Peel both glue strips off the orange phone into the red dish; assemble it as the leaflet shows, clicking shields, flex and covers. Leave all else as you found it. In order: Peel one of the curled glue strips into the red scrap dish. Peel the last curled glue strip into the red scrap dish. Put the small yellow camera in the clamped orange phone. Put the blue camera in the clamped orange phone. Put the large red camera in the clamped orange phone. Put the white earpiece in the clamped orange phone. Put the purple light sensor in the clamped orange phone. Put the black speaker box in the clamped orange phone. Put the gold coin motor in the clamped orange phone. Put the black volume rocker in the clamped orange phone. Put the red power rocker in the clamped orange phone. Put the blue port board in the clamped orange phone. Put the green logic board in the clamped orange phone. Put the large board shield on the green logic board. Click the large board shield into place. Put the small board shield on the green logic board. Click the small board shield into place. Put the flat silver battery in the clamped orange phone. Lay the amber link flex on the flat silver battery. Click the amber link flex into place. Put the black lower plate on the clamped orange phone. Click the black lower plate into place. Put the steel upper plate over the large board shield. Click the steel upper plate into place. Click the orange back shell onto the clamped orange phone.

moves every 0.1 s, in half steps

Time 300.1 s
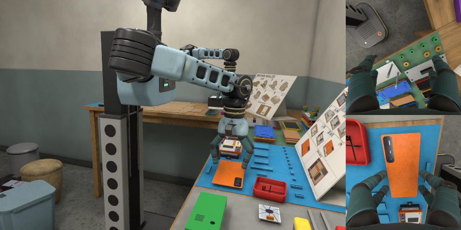C513 R543570413500600500407500536066t519459631i519541631m481541631r481459631e476495381 L575542569500600500576500565112t519566631i519434631m481434631r481566631e521485624

R495508486498494499500e494502498
hold
hold
hold
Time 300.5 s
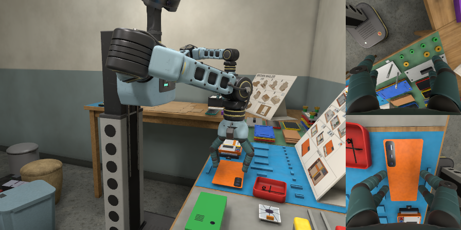C513 R542571412500600499406500533066t519459631i519541631m481541631r481459631e475496381 L575542569500600500576500565112t519566631i519434631m481434631r481566631e521485624

hold
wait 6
R498510501
R499518502502500499500
R499524502
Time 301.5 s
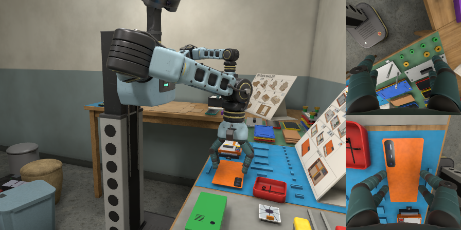C513 R543573412500600500406500534066t519459631i519541631m481541631r481459631e476496381 L575542569500600500576500565112t519566631i519434631m481434631r481566631e521485624

R499524502
R498516499
R498510499
hold
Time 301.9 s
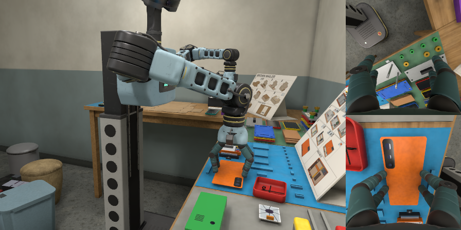C513 R543576412500600500406500533066t519459631i519541631m481541631r481459631e476497381 L575542569500600500576500565112t519566631i519434631m481434631r481566631e521485624

hold
Rt500505500i500495500m500495500r500505500
hold
Ri500495500r500505500
Rt500505500i500495500m500495500r500505500
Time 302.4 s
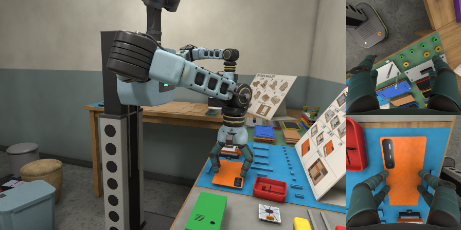C513 R543576412500600500406500533058t519463631i519538631m481538631r481463631e476497381 L575542570500600500576500565112t519566631i519434631m481434631r481566631e521485624

Rt500505500i500495500r500505500
Rt500500499i500499500m500495500r500501500
Rt500502500i500497500m500497500r500503500
Rt500505499i500492499m500492499r500508499
Rt500506500i500490499m500491499r500510499
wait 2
R500488506t500506499
R504474518
R511460544
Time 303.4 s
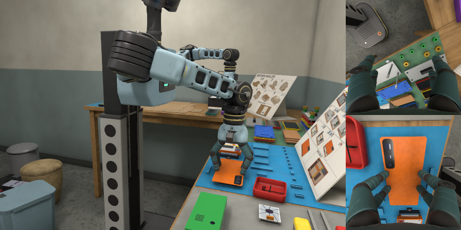C513 R543574413500600500406500534058t519464631i519537631m481537631r481464631e476497381 L575542569500600500576500565112t519566631i519434631m481434631r481566631e521485624

R519452576
R528456609e576468525
R535462636e603466540
R540478652e620468555
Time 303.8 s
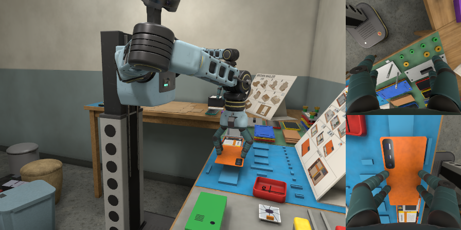C513 R547567427500600500406500534058t519464631i519537631m481537631r481464631e486492384 L575542569500600500576500565112t519566631i519434631m481434631r481566631e521485624

R540488658
R538498651
R534502636
R527506615
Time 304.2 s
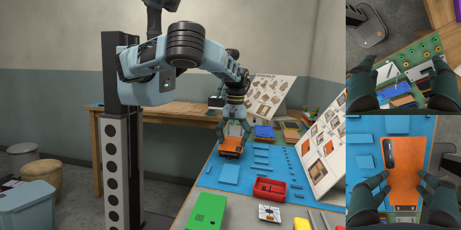C513 R554566453500600499406500534058t519464631i519537631m481537631r481464631e505490395 L575542570500600500576500565112t519566631i519434631m481434631r481566631e521485624

R522506593e568504562
R517510569e549502549
R512510547
R505510526
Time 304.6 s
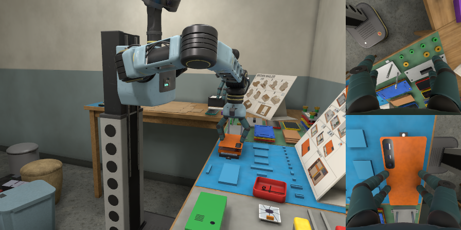C513 R557568465500600500406500534058t519464631i519537631m481537631r481464631e514490404 L575542570500600500576500565112t519566631i519434631m481434631r481566631e521485624

hold
hold
hold
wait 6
R497504497
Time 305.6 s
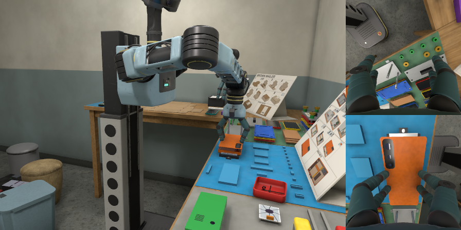C513 R557569466500600500406500534058t519464631i519537631m481537631r481464631e515491405 L575542570500600500576500565112t519566631i519434631m481434631r481566631e521485624

R497508497499500502500
R497512497
R497514497
hold
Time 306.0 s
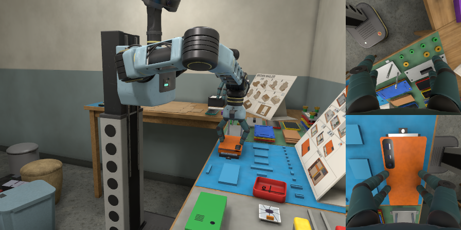C513 R557570465500600500406499533058t519464631i519537631m481537631r481464631e516491405 L575542570500600500576500565112t519566631i519434631m481434631r481566631e521485624

R498506499
R498504499
R498504499
R498508499
R498510499
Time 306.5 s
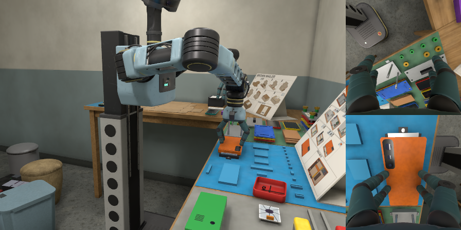C513 R557571465500600500406500534058t518464631i519537631m481537631r481464631e516492405 L575542570500600500576500565112t519566631i519434631m481434631r481566631e521485624

R498514499
R496520499
R496522499
R496524499
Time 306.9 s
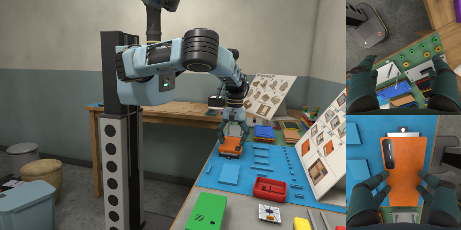C513 R557571466500600500406500534057t519464631i519537631m481537631r481464631e516492405 L575542570500600500576500565112t519566631i519434631m481434631r481566631e521485624

R497526497
R499528498
hold
hold
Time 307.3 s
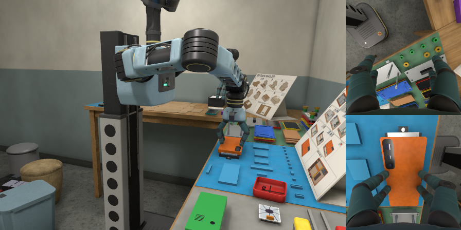C513 R557572466500600500406500534057t519464630i519537631m481537631r481464631e516493405 L575542570500600500576500565112t519566631i519434631m481434631r481566631e521485624

hold
R497514497i500491500r500509500
R497502497t500502500i500494500m500495500r500505500
R497498497t500496501i500502501m500502501r500497501
R496496499t500492500i500506500m500506500r500492500
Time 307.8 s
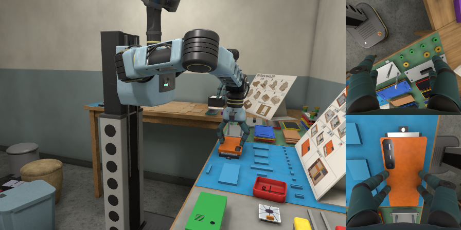C513 R557572465500600500406500534058t519464631i519538631m481538631r481464631e516493405 L575543570500600500576500565112t519566631i519434631m481434631r481566631e521485624

R496494499t500491500i500507500m500507500r500491500
R496492499t500492500i500508500m500508500r500491500
R498480499t500497500i500504500m500504500
R498464499i500501500m500501500r500499500
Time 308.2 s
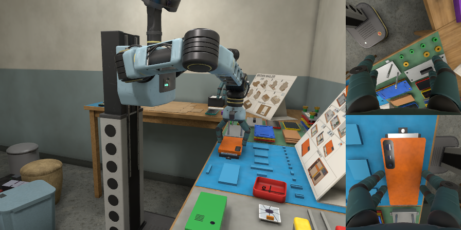C513 R557570465499600500406499534075t519454631i519545631m481545631r481455631e516492405 L575542570500600500576500565112t519566631i519434631m481434631r481566631e521485624

R505442497t500501500e494472500
R510424494e490462499
R517416492
R521418491
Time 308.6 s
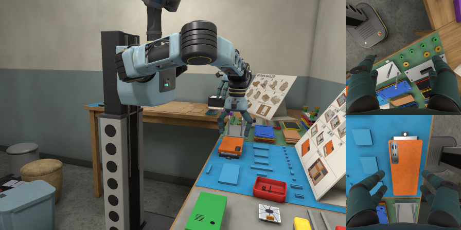C513 R558560465500600500406500534074t519455631i519545631m481545631r481455631e514487405 L575542570500600500576500565112t519566631i519434631m481434631r481566631e521485624

R519432491
R515448492
R508468494
R503484497
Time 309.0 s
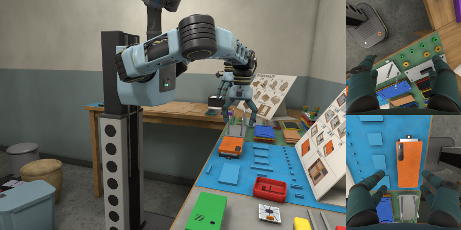C513 R561550464500600500406500534074t519455631i519545631m481545631r481455631e513484405 L575542570500600500576500565112t519566631i519434631m481434631r481566631e521485624

hold
hold
hold
hold
